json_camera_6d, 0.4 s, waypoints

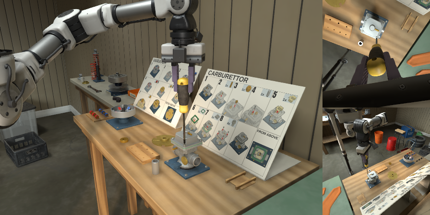R 63 -57 734, 3 95 32, 94 8 -34, 31. Base. Camera 462, -3 -95 -32
{"arm": {"position": [0.063, -0.057, 0.734], "rotation": [0.349, -0.314, 0.883, 0.936, 0.082, -0.341], "gripper": 0.031}, "base": [0.000, 0.000, 0.000]}

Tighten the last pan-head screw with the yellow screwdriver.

{"arm": {"position": [0.063, -0.050, 0.736], "rotation": [0.234, -0.320, 0.918, 0.972, 0.042, -0.233], "gripper": 0.022}, "base": [0.000, 0.000, 0.000]}
